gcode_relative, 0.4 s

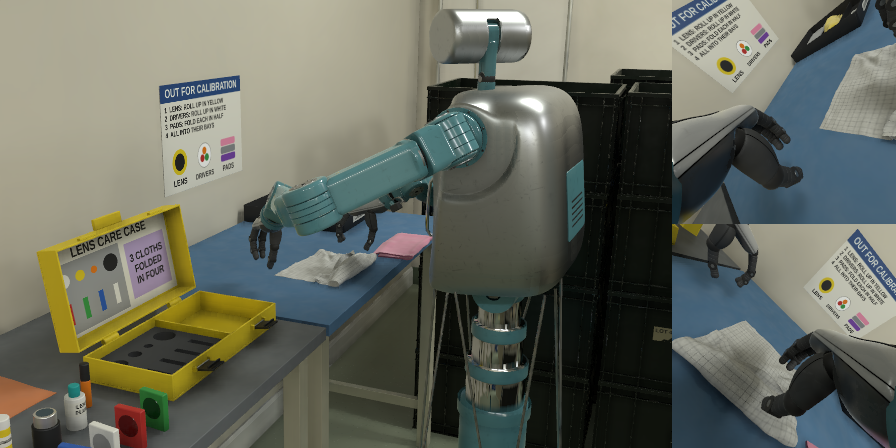R 406 -55 897, 20 2 -98, 97 9 20, 56, tips 15 11 124, 21 82 125, 4 82 126. L 534 169 893, 14 -9 -99, -84 52 -17, 40, tips 14 -20 124, 21 -74 125, 4 -75 125. Base. Camera -439 1684 1462, 44 -86 -26, -89 -46 1

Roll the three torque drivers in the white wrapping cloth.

T1 G91 G1 X-10.5 Y18.0 Z-11.8 A0.0 B-3.0 C-0.9 S57.7
T2 G91 G1 X-11.7 Y2.9 Z-2.7 A-1.1 B-2.0 C-10.1 S39.9
